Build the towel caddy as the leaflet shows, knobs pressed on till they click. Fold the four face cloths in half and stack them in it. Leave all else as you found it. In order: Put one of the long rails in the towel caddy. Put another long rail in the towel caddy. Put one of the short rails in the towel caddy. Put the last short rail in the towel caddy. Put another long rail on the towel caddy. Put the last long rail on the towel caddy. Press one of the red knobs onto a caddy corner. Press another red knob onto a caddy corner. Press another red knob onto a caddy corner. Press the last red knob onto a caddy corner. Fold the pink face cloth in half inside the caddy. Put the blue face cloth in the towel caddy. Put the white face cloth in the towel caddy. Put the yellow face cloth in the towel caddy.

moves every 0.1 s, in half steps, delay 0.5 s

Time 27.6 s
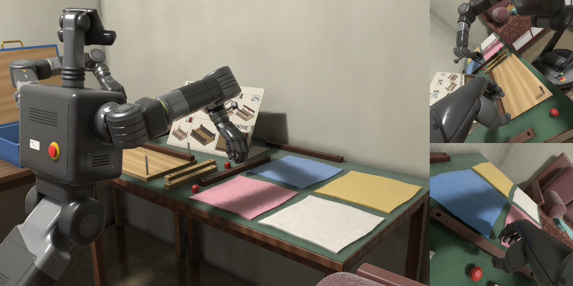C517 R515633645500600500569500428041t515519624i521575625m504575625r488575622l473577609e501557589 L391599713500600500429500570039t515480625i521426625m504426625r487425622l473424610e319556682

hold
R501498498
hold
R501500498
R501502498
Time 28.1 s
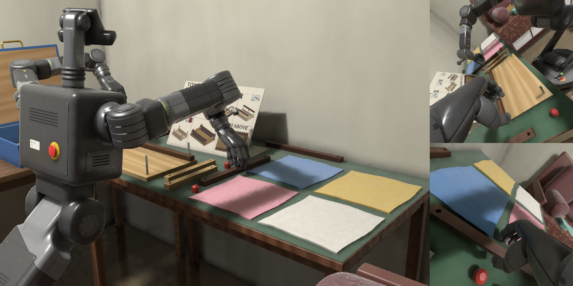C517 R515639644501600500569500428041t515519624i521574625m504575625r488575622l473577609e501561590 L391599713500600500429500570039t515480625i521426625m504426625r487425622l473424610e319556682

R501504498
R499508497
R499510496
R501510496
R501508498
R501506498
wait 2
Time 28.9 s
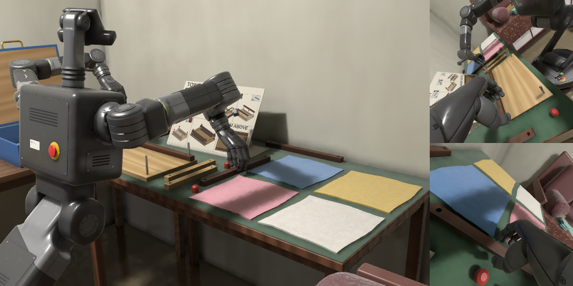C517 R515640645501600500569500428041t515519624i521574625m504575625r488575622l473577609e501562591 L391599713500600500429500570039t515480625i521426625m504426625r487425622l473424610e319556682

hold
Rt500504500i500495500m500496500r500495500l500495500
hold
Rt500504500i500495500m500496500r500495500l500495500
Rt500504500i500495500m500496500r500495500l500495500
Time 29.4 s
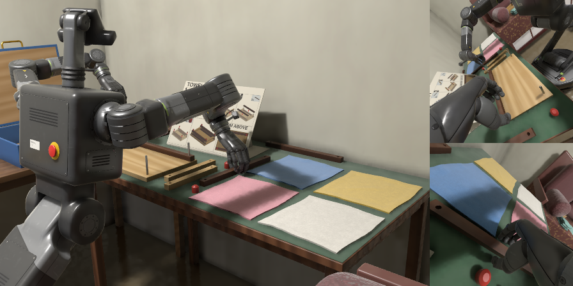C517 R516642645501600500569500428041t515519624i521574625m504575625r488575622l473577609e501563591 L391599713500600500429500570039t515480625i521426625m504426625r487425622l473424610e319556682

Ri500495500m500496500r500495500l500495500
Rt500503500i500495500m500496500r500495500l500495500
Rt500504500i500495500m500496500r500495500l500495500
Ri500495500m500496500r500495500l500495500
Rt500504500i500499500m500496500r500495500l500495500
R499500497t500499500m500496500r500500499l500495500
